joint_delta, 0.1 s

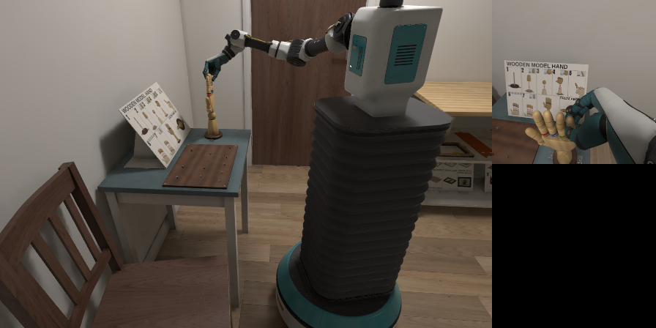R joints 28 65 66 88 -64 10, 509 -597 1011, 25 54 -80, 92 -40 1, 8, tips 15 33 124, 25 56 125, 7 58 125, -10 43 56, -22 42 51. Torso joints 357. Base. Camera 537 874 1366, -11 -86 -50, -99 14 -2

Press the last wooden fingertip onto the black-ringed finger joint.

R504501499498493502492t501524490i496486494m498488494r500500500l500500500 B500500500
